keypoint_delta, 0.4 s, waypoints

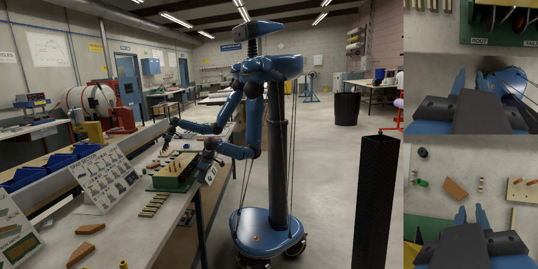R -333 530 1739, -47 88 0, -1 -1 100, 25. L -54 574 1234, -31 94 14, 40 0 91, 26. Base. Camera 1434, -2 25 97, 100 9 0

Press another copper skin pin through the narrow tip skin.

R442528633499500501500501501 L500500500 B500500500
